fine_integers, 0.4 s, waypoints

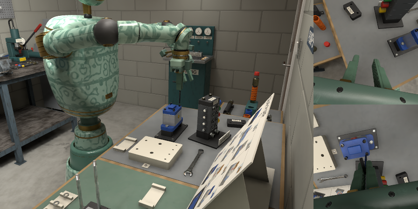R 554 -47 202, 0 0 -100, -3 100 0, 5. L 516 174 176, 48 -32 -82, -54 -84 0, 30. Base. Camera 908 -999 506, -41 84 -35, 90 43 0
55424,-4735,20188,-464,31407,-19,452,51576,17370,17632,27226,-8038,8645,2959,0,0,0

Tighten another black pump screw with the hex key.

55459,-6599,20216,-14756,27734,34,0,51590,17344,17603,27230,-8038,8634,2959,-14,-2,7
